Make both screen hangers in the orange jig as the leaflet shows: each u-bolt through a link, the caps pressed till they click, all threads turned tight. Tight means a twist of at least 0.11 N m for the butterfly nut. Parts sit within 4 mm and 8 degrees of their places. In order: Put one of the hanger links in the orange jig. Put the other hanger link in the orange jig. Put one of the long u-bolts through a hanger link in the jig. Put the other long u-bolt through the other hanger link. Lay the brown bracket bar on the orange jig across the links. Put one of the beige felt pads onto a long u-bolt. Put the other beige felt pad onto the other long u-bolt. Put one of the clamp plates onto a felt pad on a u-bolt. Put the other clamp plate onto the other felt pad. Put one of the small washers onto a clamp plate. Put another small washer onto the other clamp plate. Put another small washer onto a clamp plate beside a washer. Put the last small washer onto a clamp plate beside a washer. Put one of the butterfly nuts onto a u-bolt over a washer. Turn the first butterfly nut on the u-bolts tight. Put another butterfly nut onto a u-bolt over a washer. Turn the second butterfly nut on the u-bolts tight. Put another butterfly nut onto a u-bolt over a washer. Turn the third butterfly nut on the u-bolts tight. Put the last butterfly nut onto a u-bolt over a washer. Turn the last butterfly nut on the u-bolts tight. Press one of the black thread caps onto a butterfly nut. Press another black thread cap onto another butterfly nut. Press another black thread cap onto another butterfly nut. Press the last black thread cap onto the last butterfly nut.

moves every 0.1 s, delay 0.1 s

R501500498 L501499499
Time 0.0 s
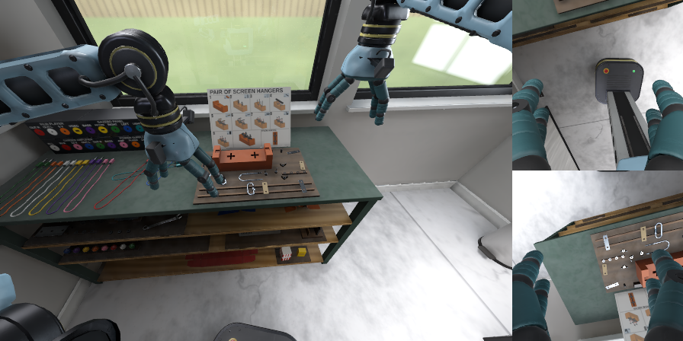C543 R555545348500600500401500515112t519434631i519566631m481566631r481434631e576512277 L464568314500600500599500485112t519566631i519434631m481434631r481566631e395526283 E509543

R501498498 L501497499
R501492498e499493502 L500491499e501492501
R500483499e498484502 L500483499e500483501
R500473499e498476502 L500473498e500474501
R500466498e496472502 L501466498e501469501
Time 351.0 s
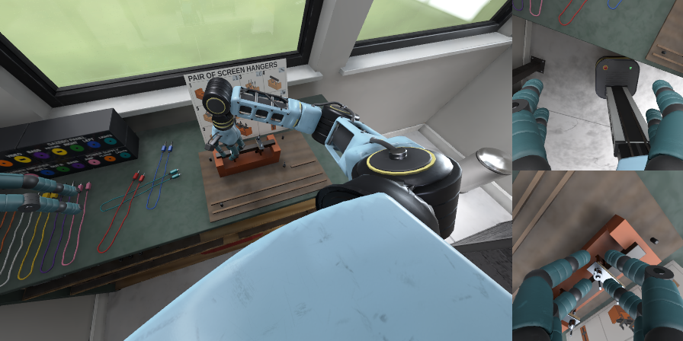C559 R479621344500600500403500524014t518485631i519515631m481515631r481485631e553579334 L415563266500600500580500560112t519566631i519434631m481434631r481566631e389521196 E464558

R514497500500417500500r500499500
R513498503500417500500
R512499506500416500500
R510500508500416499500
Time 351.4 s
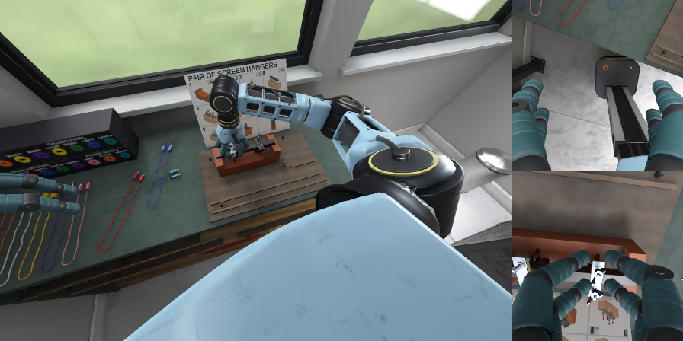C559 R482620345500600500420500440014t518485631i519515631m481515631r481485631e558576335 L415563266500600500580500560112t519566631i519434631m481434631r481566631e389521196 E464558

R508500510500416499500e506486504
R505500511500416500500
R502502512500417500500
R499507512500417500500
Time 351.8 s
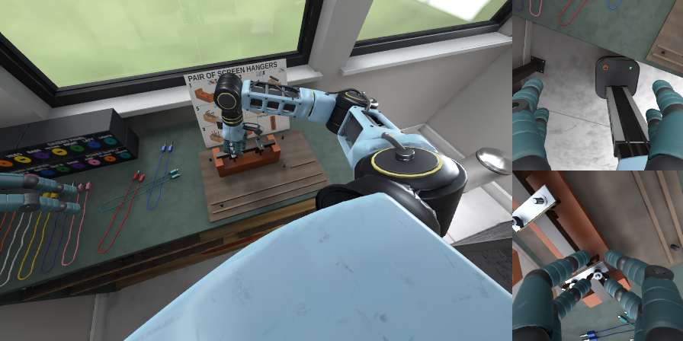C559 R484621348500600500497500400014t518485631i519515631m481515631r481485631e560572336 L415563266500600500580500559112t519566631i519434631m481434631r481566631e389522196 E464558

R497513511500421500500
R497512508500441500500
R499508504500465500500
hold
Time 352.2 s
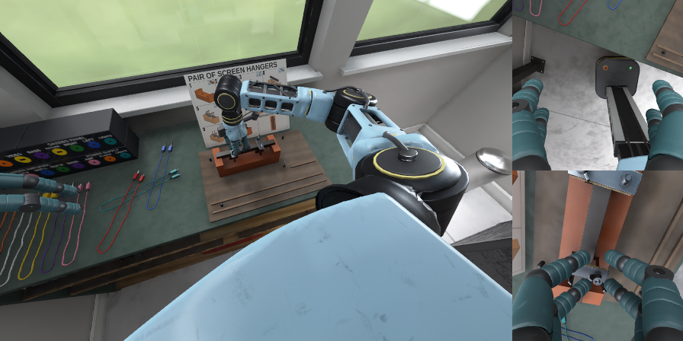C559 R483624351501600499562499421014t518485631i519515631m481515631r481485631e558571336 L415563266500600500580500560112t519566631i519434631m481434631r481566631e389522196 E464558

hold
hold
hold
R502499496501524501500
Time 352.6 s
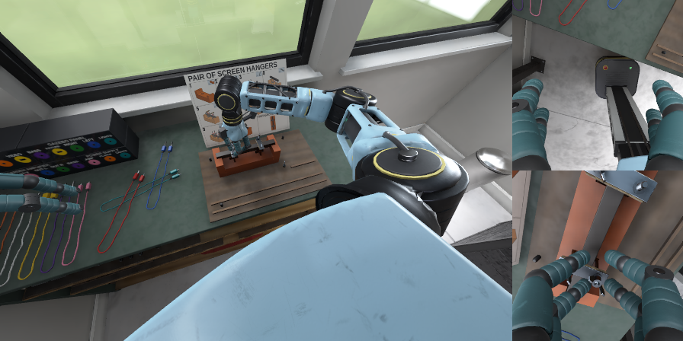C559 R483624351500600500565499424014t518485631i519515631m481515631r481485631e558571337 L415563266500600500580500560112t519566631i519434631m481434631r481566631e389522196 E464558

R503499492501549501500
R504499489501570501500
R502499487500579500500
R500500487500582500500
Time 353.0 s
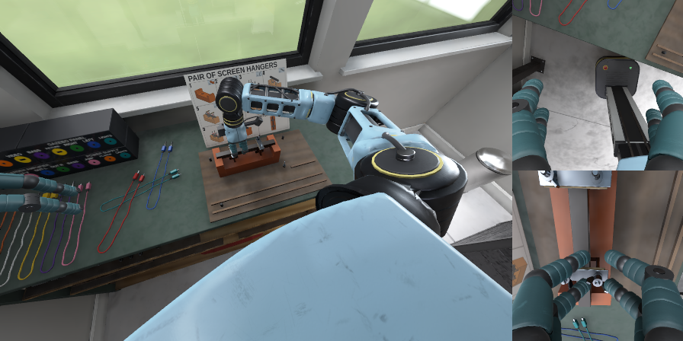C559 R484624349500600501522501403014t518485631i519515631m481515631r481484631e560572336 L415563266500600500580500560112t519566631i519434631m481434631r481566631e389522196 E464558

R497500486500584500500r500501500e496508498
R495500488500584500500
R492499489500584501500m500499501
R490499491500584501500
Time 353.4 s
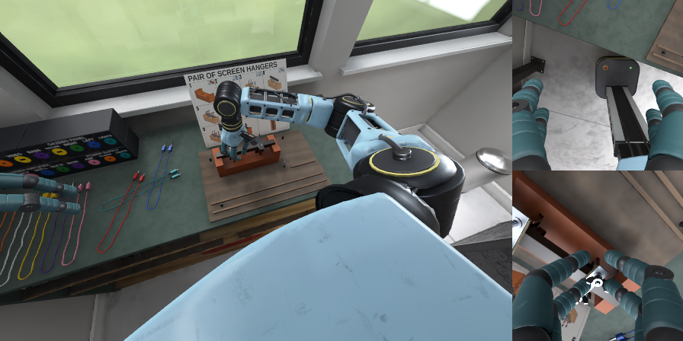C559 R483624346500600501438501421014t518485631i519515631m481516631r481485631e559575335 L415563266500600500580500560112t519566631i519434631m481434631r481566631e389521196 E464558

R489500493500584501500
R488500497500584501500m500499500
R488500499500584501500
R488500502500584501500
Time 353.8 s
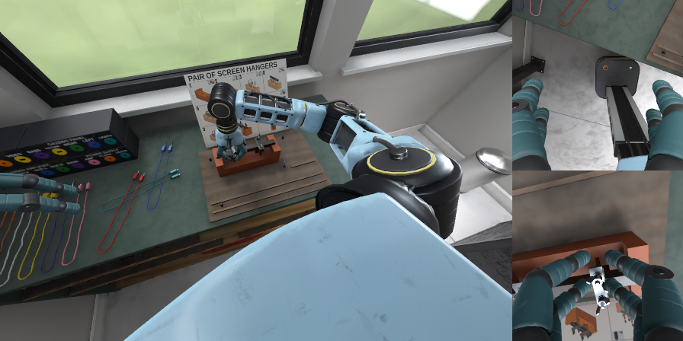C559 R479624344500600501401500510014t518485631i519515631m481515632r481484631e554580334 L415563266500600500580500559112t519566631i519434631m481434631r481566631e389521196 E464558

R489499505500584501500m500499499
R491499507500583501500r500502500
R493499509500579501500e487510495
R496499507500559500500e491506497
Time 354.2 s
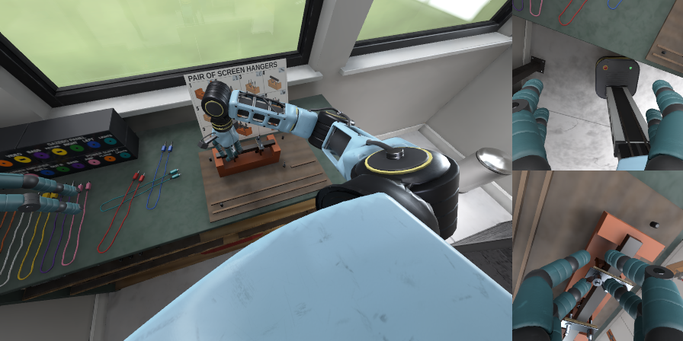C559 R476624345500600500436500577014t518485631i519515631m481515631r481485631e550583332 L415563266500600500580500559112t519566631i519434631m481434631r481566631e389521196 E464558

R498497503500531500500
R501495498500490500500
R505493493501456500500
R508492491501433500500
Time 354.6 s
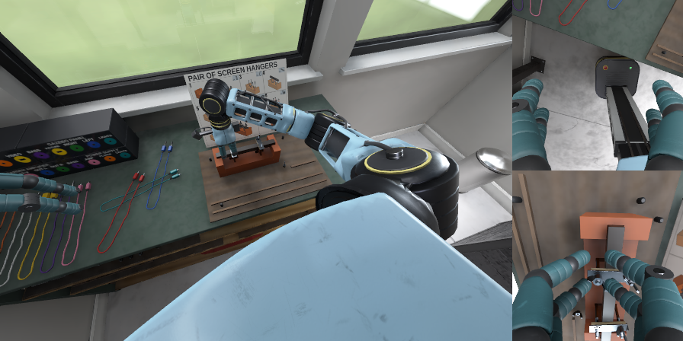C559 R475623346500600500454500589014t518485631i519515631m481515631r481486631e549584332 L415563266500600500580500560112t519566631i519434631m481434631r481566631e389521196 E464558

R510492490500422500500r500500499
R512493493500418500500r500499500
R513494495500417499500
R514496498500417499500
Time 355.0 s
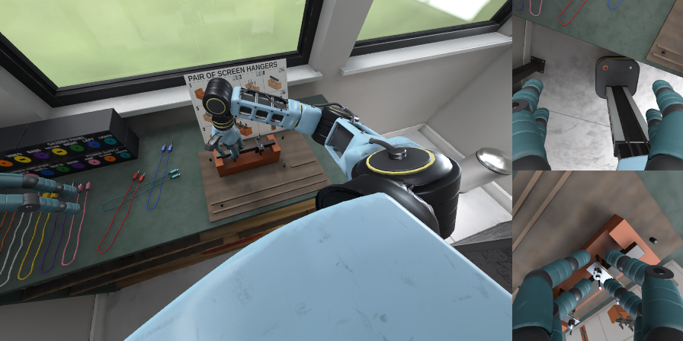C559 R478621344500600501403499524014t518485631i519515631m481515631r481485631e553580334 L415563266500600500580500560112t519566631i519434631m481434631r481566631e389521196 E464558

R514497500500417499500m500501500
R513498503500416499500
R512499506500416499500
R509499508500416499500
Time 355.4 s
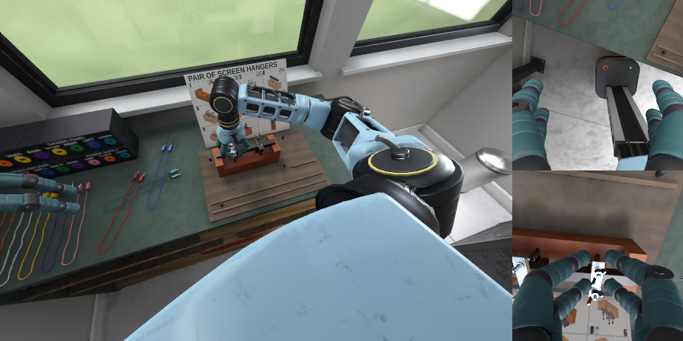C559 R482620345499600501420500440014t518485631i519515631m481515631r481485631e558576335 L415563266500600500580500560112t519566631i519434631m481434631r481566631e389521196 E464558

R508500510500417499500
R505500511500417499500
R503502512500416499500
R499507512500416499500e497491504
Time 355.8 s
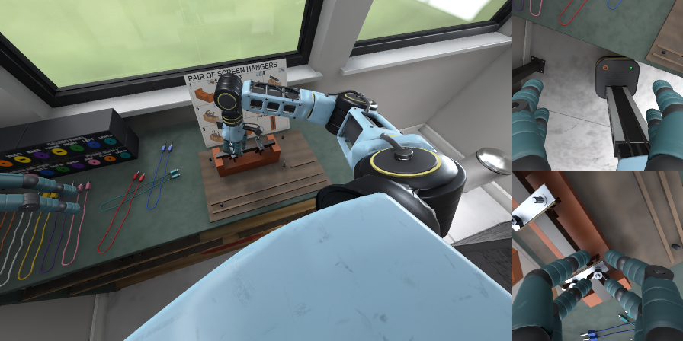C559 R484621348500600500497500400014t518485631i519515631m481516631r481485631e559573336 L415563266500600500580500560112t519566631i519434631m481434631r481566631e389521196 E464558

R497513511500420500500
R497512508500441500500
hold
R500502501501485500500
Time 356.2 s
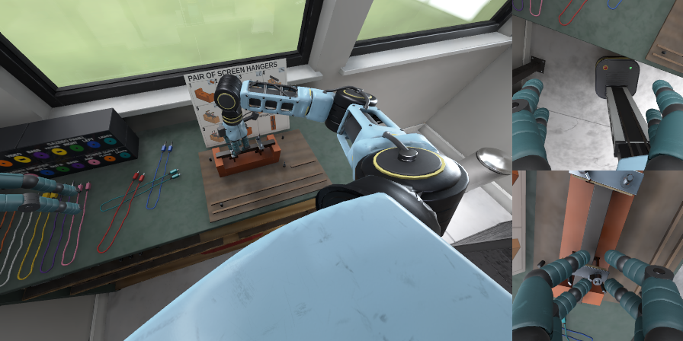C559 R483624351500600500562500422014t518485631i519515631m481516631r481485631e558571336 L415563266500600500580500559112t519566631i519434631m481434631r481566631e389521196 E464558

hold
hold
hold
R502500496500525501500
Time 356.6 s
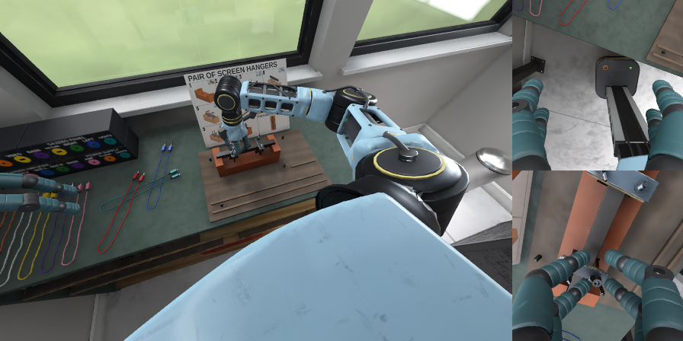C559 R483624351500600501566500425014t518485631i519515631m481516631r481485631e558571337 L415563266500600500580500559112t519566631i519434631m481434631r481566631e389521196 E464558

R504500492500550501500
R504500489500571501500
R503500487500579500500
R500500486499582500500m500499500
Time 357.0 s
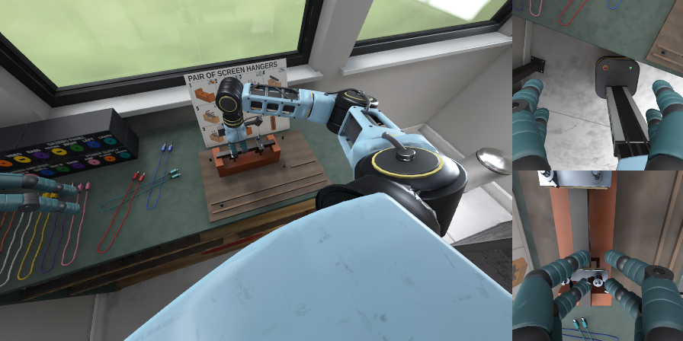C559 R484624349500600501511501401014t518485631i519515631m481516631r481485631e560573336 L415563266500600500580500560112t519566631i519434631m481434631r481566631e389521196 E464558

R497500486499583500500
R494500488499584500500
R492500489500584500500e491510497
R490500491500584500500
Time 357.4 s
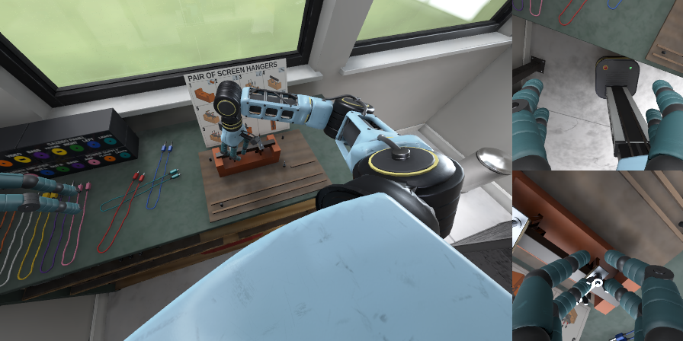C559 R483624345500600500430500429014t518485631i519515631m481516631r481485631e558577334 L415563266500600500580500560112t519566631i519434631m481434631r481566631e389521196 E464558

R489500494500584500500m500499500
R488500497500584501500r500501499
R488500500500584501500
R488499502500584501500m500499500
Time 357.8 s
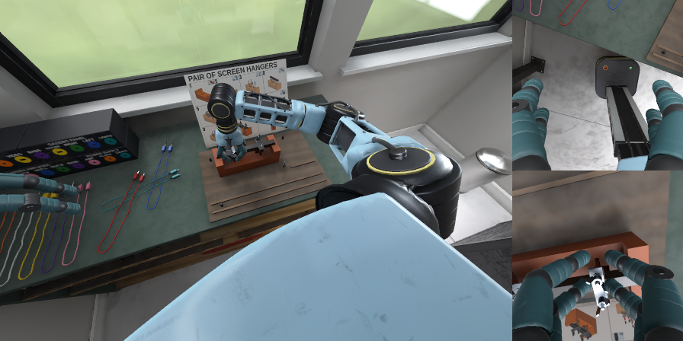C559 R479625344500600500401500510014t518485631i519515631m481515631r481485631e554581333 L415563266500600500580500560112t519566631i519434631m481434631r481566631e389522196 E464558

R489500505500583500500
R491499507500583500500
R493499509500579500500r500501500e487510495
R496498507500559500500
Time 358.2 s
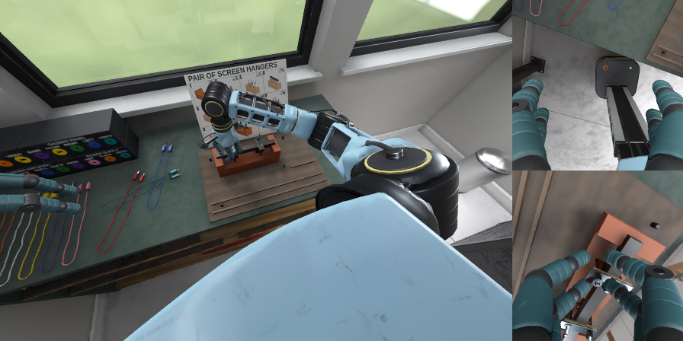C559 R476625346500600500445500583014t518485631i519515631m481515631r481484631e549585331 L415563266500600500580500560112t519566631i519434631m481434631r481566631e389522196 E464558

R498497503501531501500
R502495497501491500500
R505493492501456500500
R508492490500433500500r500502500
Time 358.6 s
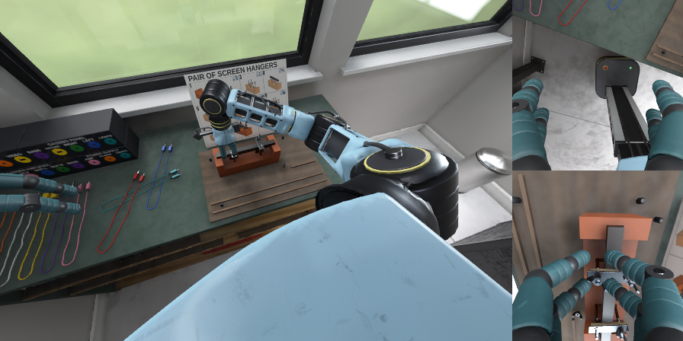C559 R475624346500600500454500589014t518485631i519515631m481515631r481485631e549585331 L415563266500600500580500559112t519566631i519434631m481434631r481566631e389522196 E464558

R510492491500422500500r500501500
R512493493500418500500r500499500
R513494495500417500500r500499500
R514496498500417499500m500501500
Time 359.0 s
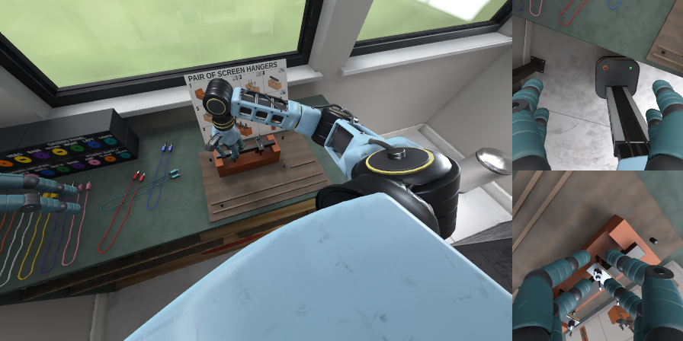C559 R478621344499600501403499524014t518485631i519515631m481515631r481485631e553581333 L415563266500600500580500560112t519566631i519434631m481434631r481566631e389522196 E464558

R514497501500417499500
R513498503500416499500
R511499506500416499500
R509500508500416500500
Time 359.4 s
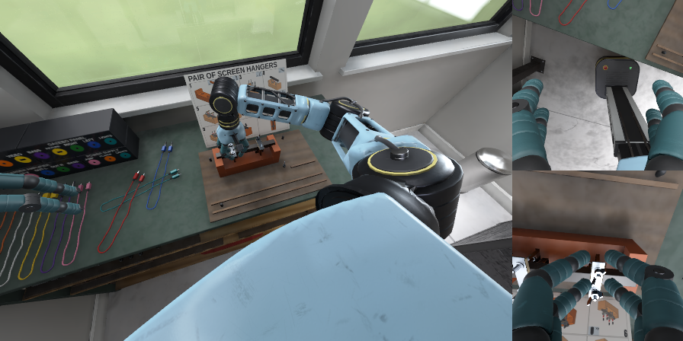C559 R482621345500600501420500440014t518485631i519515631m481516631r481485631e558576335 L415563266500600500580500560112t519566631i519434631m481434631r481566631e389522196 E464558

R508500510500416500500
R505500511500417500500
R503502512500417499500
R499508512500417499500
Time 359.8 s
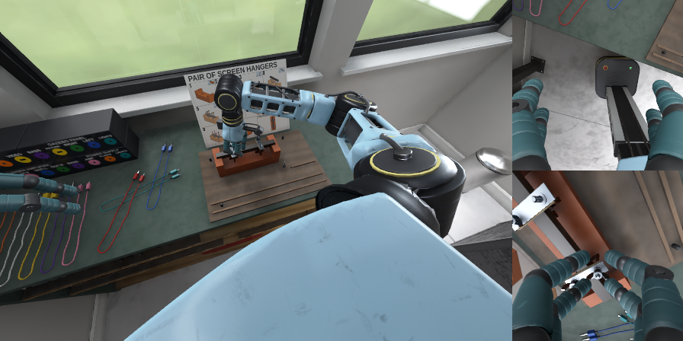C559 R484621348500600500497500400014t518485631i519515631m481516631r481485631e559573336 L415563266500600500580500560112t519566631i519434631m481434631r481566631e389522196 E464558

R497513512501420500500
R497512508501441500500
R499507504501465500500
R500502501
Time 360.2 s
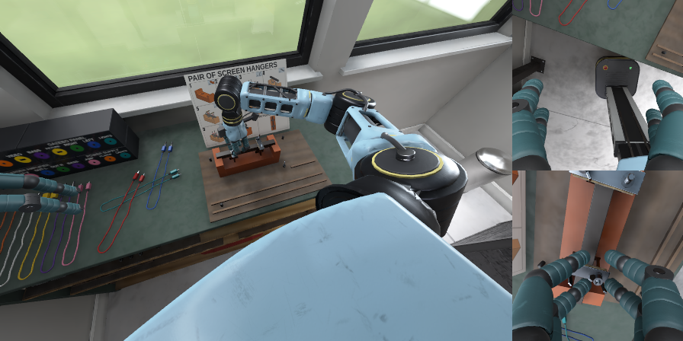C559 R483625351500600500562500421014t518485631i519515631m481516631r481485631e558573336 L415563266500600500580500559112t519566631i519434631m481434631r481566631e389522196 E464558

hold
hold
hold
R503500495500525501500e502499500
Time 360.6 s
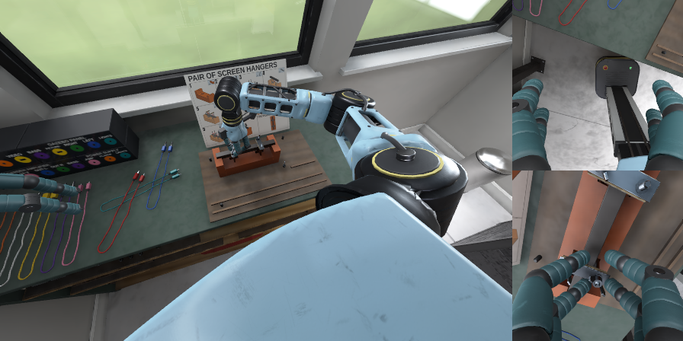C559 R483625352500600500565500424014t518485631i519515631m481516631r481485631e558573336 L415563266500600500580500560112t519566631i519434631m481434631r481566631e389522196 E464558

R504499491499549501500
R505499488499570501500
R503499487499579500500
R500500486500582500500m500499500
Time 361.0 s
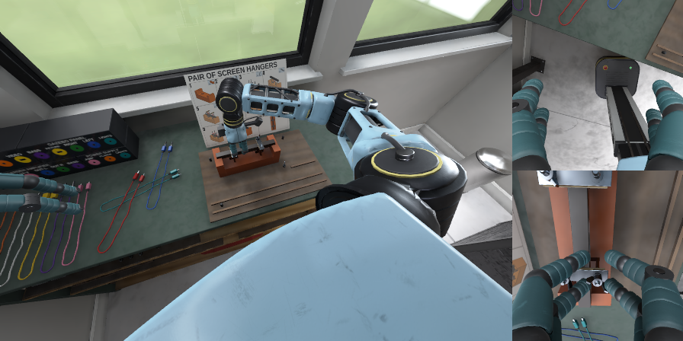C559 R484625349499600500522500403014t518485631i519515631m481516631r481485631e559573336 L415563266500600500580500560112t519566631i519434631m481434631r481566631e389522196 E464558

R497500486500583500500
R495500488500584500500
R493499489499584500500r500501500
R491499492499584500500
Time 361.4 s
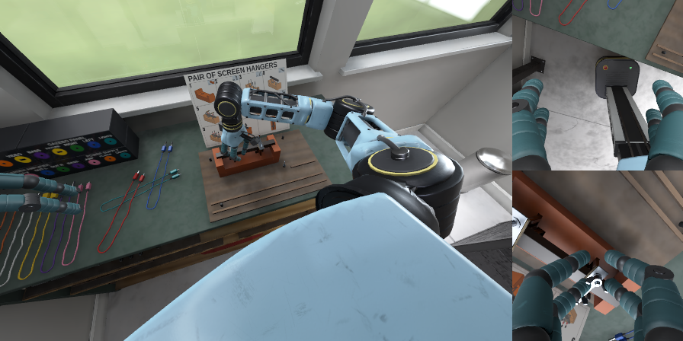C559 R483625345500600500430500429014t518485631i519515631m481516631r481484631e558577334 L415563266500600500580500560112t519566631i519434631m481434631r481566631e389522196 E464558

R489499494499584500500e486511498
R488500496500584500500
R487499499500584500500
R488500502500584500500m500498499
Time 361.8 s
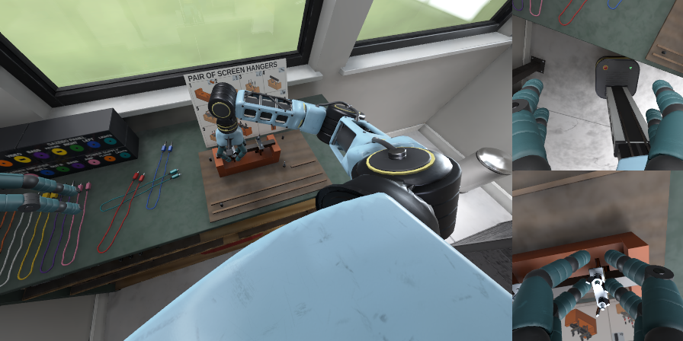C559 R479624344500600500400500499014t518485631i519515631m481516631r481484631e555580333 L415563266500600500580500559112t519566631i519434631m481434631r481566631e389521196 E464558

R489500505500584500500
R491500507500584500500
R493499509500579500500e488508496
R496498506500559500500r500502499e493500500
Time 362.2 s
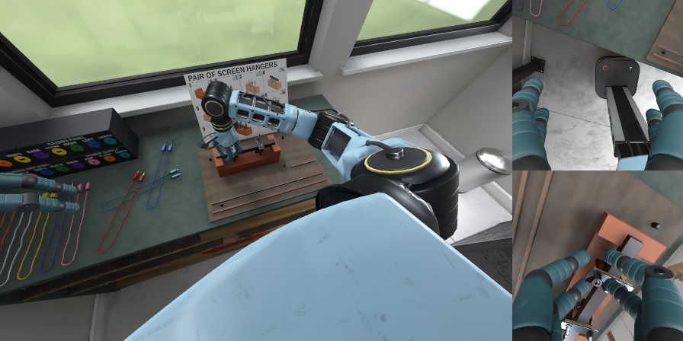C559 R476625345500600499437501577014t518485631i519515631m481515631r481484631e550584332 L415563266500600500580500559112t519566631i519434631m481434631r481566631e389521196 E464558

R498497503501530500500e498494503
R501495498501490501500
R505493493501456501500
R508491491500433500500
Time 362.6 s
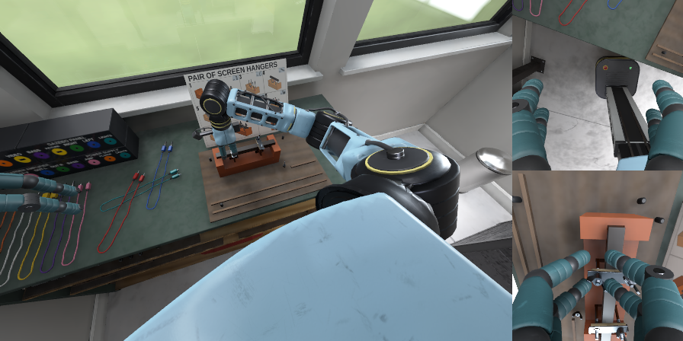C559 R475624346500600500454500589014t518485631i519515631m481514631r481486631e550583332 L415563266500600500580500560112t519566631i519434631m481434631r481566631e389521196 E464558

R510491491500422500500m500501500r500500501
R512493493500419500500
R513494495500417500500
R514496498500417500500r500499500
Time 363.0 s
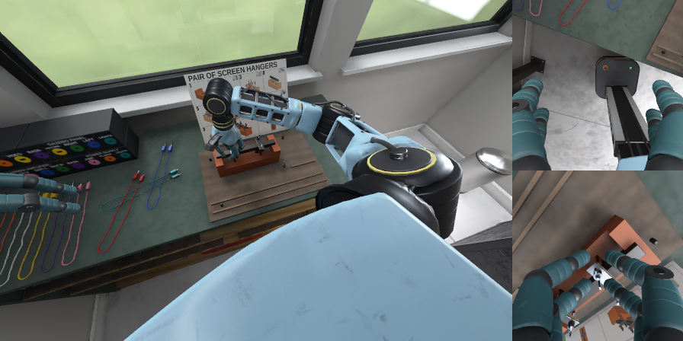C559 R478622344499600500406499535014t518485631i519515631m481515631r481486631e552580334 L415563266500600500580500560112t519566631i519434631m481434631r481566631e389522196 E464558

R514497500500416500500
R513498503500416500500
R512499506500416499500
R509500508500417499500
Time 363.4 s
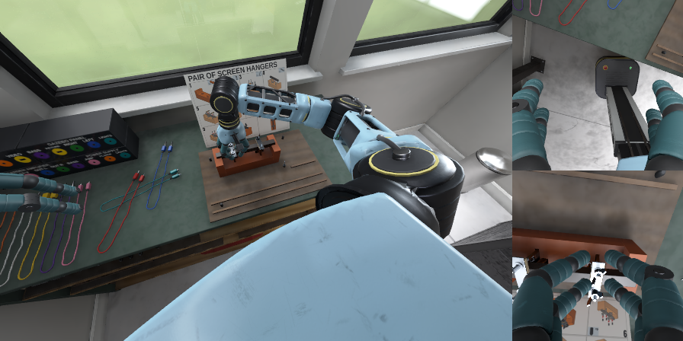C559 R482621344499600500414499449014t518485631i519515631m481515631r481485631e557576335 L415563266500600500580500560112t519566631i519434631m481434631r481566631e389521196 E464558

R507500510500417500500e505487504
R505501511500417500500
R503502512501416500500
R500507512501416500500
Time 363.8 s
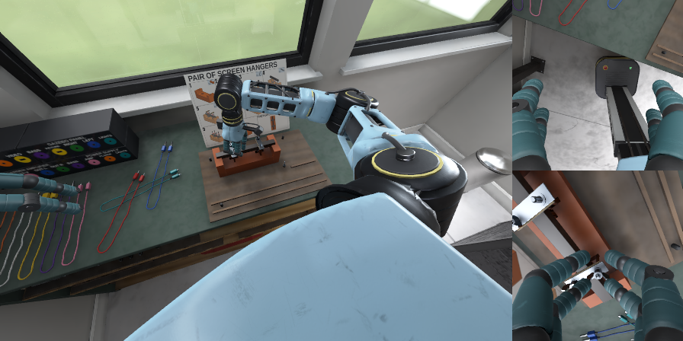C559 R484621348500600499497499400014t518485631i519515631m481515631r481485631e560571336 L415563266500600500580500560112t519566631i519434631m481434631r481566631e389521196 E464558

R497512511501420500500
R497512508500441500500
R498508504500465500500
hold
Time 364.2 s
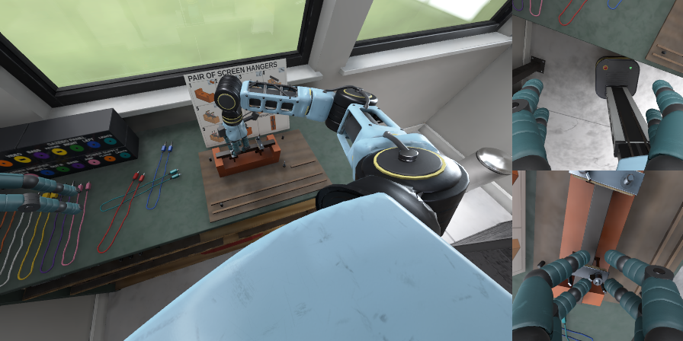C559 R483625351500600500562499422014t518485631i519515631m481515631r481485631e558571337 L415563266500600500580500560112t519566631i519434631m481434631r481566631e389521196 E464558

hold
hold
hold
R503499496500525501500
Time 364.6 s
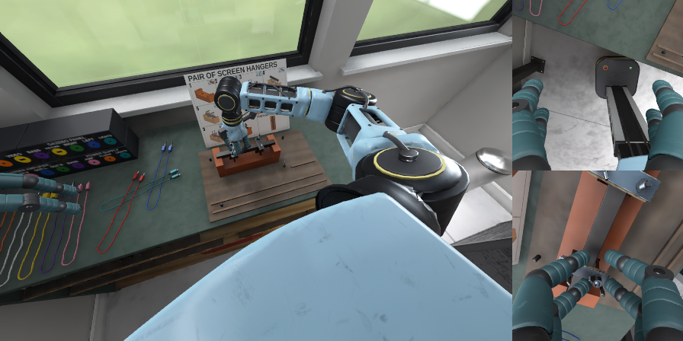C559 R483625351500600500566500425014t518485631i519515631m481515631r481485631e558571337 L415563266500600500580500559112t519566631i519434631m481434631r481566631e389521196 E464558

R504499492501550501500
R505499488500571500500
R503499486500579500500
R500499486500582500500e499506498
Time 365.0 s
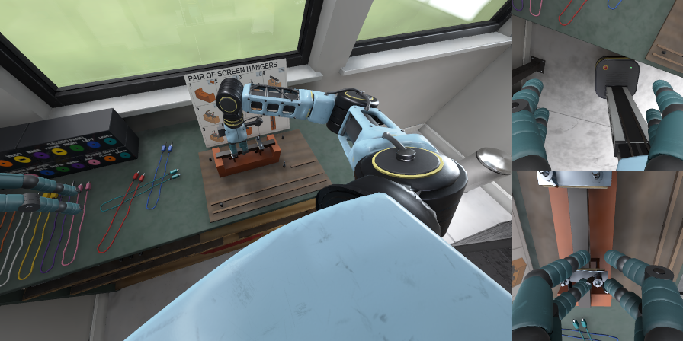C559 R484625349500600500511500401014t518485631i519515631m481516631r481484631e560573336 L415563266500600500580500560112t519566631i519434631m481434631r481566631e389521196 E464558

R497500487500583500500m500499500
R494499488500584500500r500501500
R492499489500584500500
R491500491499584501500
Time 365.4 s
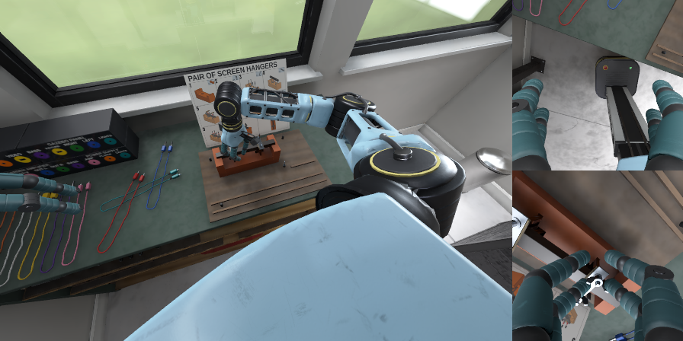C559 R483625345500600501430500429014t518485631i519515631m481516631r481484631e558575335 L415563266500600500580500560112t519566631i519434631m481434631r481566631e389521196 E464558

R489499494500584501500
R488500497500584501500m500499500
R488499499500584500500
R488500502500584501500r500502499
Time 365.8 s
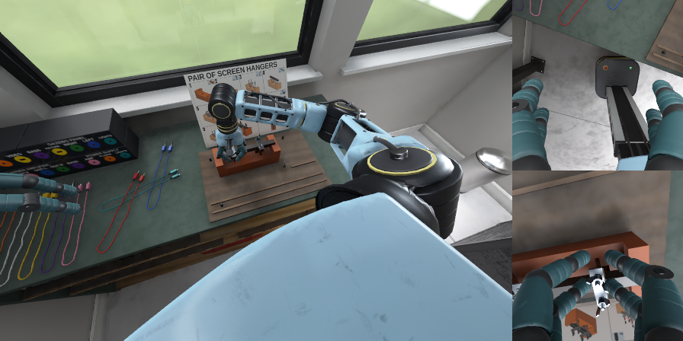C559 R479625344500600500400500499014t518485631i519515631m481516631r481484632e556579334 L415563266500600500580500559112t519566631i519434631m481434631r481566631e389521196 E464558

R489499505500584501500e485511496
R491500507500584501500m500498500e486510496
R493499509500580500500
R496497507500559500500
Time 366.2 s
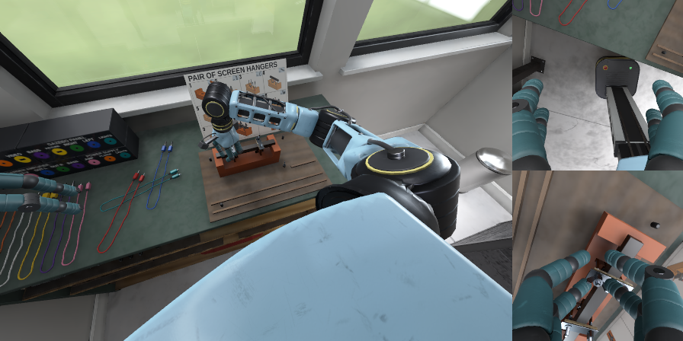C559 R476625346500600500445500584014t518485631i519515631m481515631r481485631e550583332 L415563266500600500580500559112t519566631i519434631m481434631r481566631e389521196 E464558

R497495503500530500500
R501493497500490500500
R504492492500456501500
R507491490501433500500
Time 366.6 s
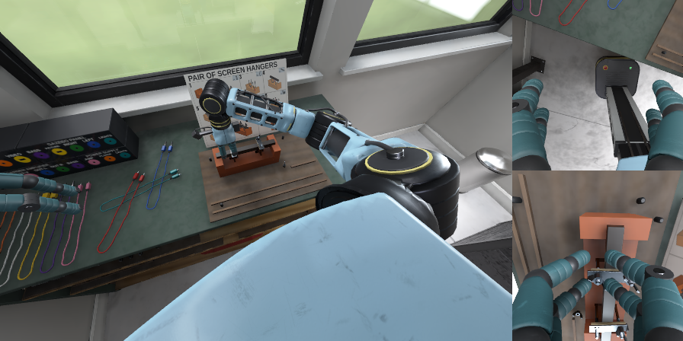C559 R475623346500600500454500589014t518485631i519515631m481514631r481485631e549583332 L415563266500600500580500560112t519566631i519434631m481434631r481566631e389521196 E464558

R510491491501422500500m500500499r500499500
R512493493500418500500m500501500r500499500
R513494495500417499500m500501500
R513496498500417499500
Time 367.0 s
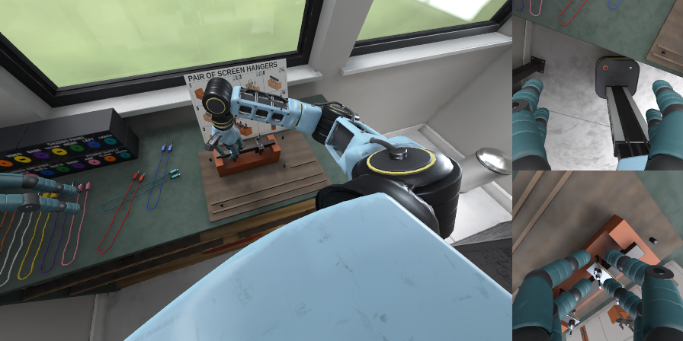C559 R478621344500600501403499525014t518485631i519515631m481515631r481485631e553579334 L415563266500600500580500560112t519566631i519434631m481434631r481566631e389521196 E464558

R514498500500417499500
R513499503500417499500
R512499506500416500500
R510499508500416500500
